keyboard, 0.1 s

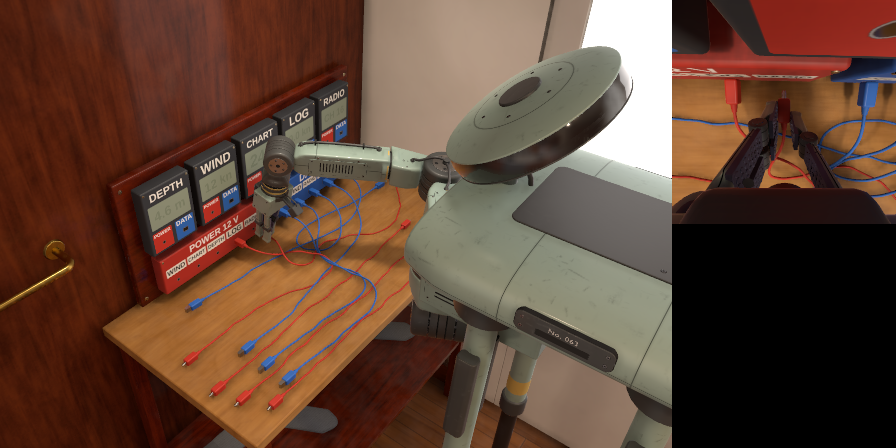R -172 965 1238, -19 97 15, 61 0 79, 14. Base. Camera 1832, 0 61 80, 100 0 0

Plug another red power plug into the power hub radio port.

> a1 f1 w1 x14
